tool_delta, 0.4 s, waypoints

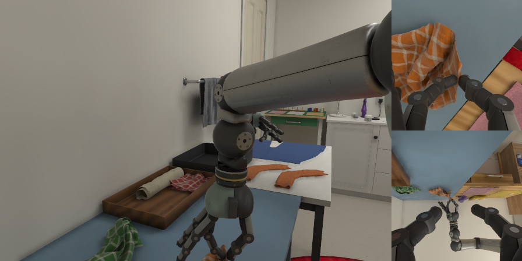R 226 233 1043, -15 58 -80, 98 -1 -19, 40, tips 0 -30 145, 23 102 129, 0 28 147, -23 102 129. L 57 338 483, -5 100 0, 100 5 -1, 0, tips 0 11 146, 23 -90 140, 0 -7 147, -23 -86 141. Camera 448, 0 19 98, 100 0 0

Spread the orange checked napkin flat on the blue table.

R500500500t500500500i500500500m500500500r500500500 L541504435500500506500t500488495i500502502m500518491r500507503
